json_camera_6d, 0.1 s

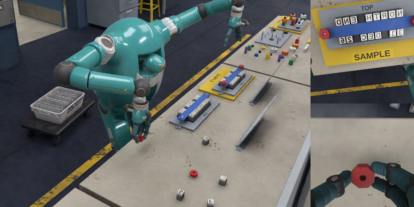R -64 142 1487, -5 86 50, 47 -42 77, 22, tips 0 -21 145, 12 19 146, -12 19 146. L 441 -354 2034, -4 86 50, -68 35 -65, 126, tips 0 75 145, 12 -74 147, -12 -74 147. Base. Camera 954, 4 -86 -51
{"right": {"position": [-0.064, 0.142, 1.487], "rotation": [-0.879, -0.276, 0.389, 0.475, -0.423, 0.771], "gripper": 0.022, "thumb": [0.000, -0.021, 0.145], "index": [0.012, 0.019, 0.146], "middle": [-0.012, 0.019, 0.146]}, "left": {"position": [0.441, -0.354, 2.034], "rotation": [0.735, 0.366, -0.571, -0.677, 0.347, -0.649], "gripper": 0.126, "thumb": [0.000, 0.075, 0.145], "index": [0.012, -0.074, 0.147], "middle": [-0.012, -0.074, 0.147]}, "base": [0.000, 0.000, 0.000]}

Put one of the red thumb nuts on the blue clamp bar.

{"right": {"position": [-0.035, 0.113, 1.510], "rotation": [-0.983, -0.129, 0.127, 0.175, -0.489, 0.855], "gripper": 0.008, "thumb": [0.000, -0.012, 0.142], "index": [0.012, 0.014, 0.144], "middle": [-0.012, 0.011, 0.144]}, "left": {"position": [0.441, -0.354, 2.034], "rotation": [0.735, 0.366, -0.571, -0.677, 0.347, -0.649], "gripper": 0.126, "thumb": [0.000, 0.075, 0.145], "index": [0.012, -0.074, 0.147], "middle": [-0.012, -0.074, 0.147]}, "base": [0.000, 0.000, 0.000]}
